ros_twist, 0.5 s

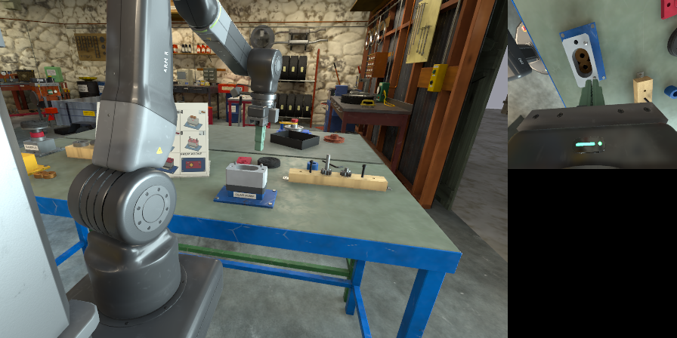R 451 -156 164, 2 5 -100, 98 -19 1, 1. Base. Camera -264 -262 367, 92 15 -36, 17 -98 2

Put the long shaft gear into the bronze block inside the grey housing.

twist: {linear: {x: 0.129, y: -0.176, z: -0.001}, angular: {x: 0.33, y: -0.18, z: -1.21}}
gripper: {position: 0.019}
cmd_vel: {linear: {x: 0.000, y: 0.000}, angular: {z: 0.000}}
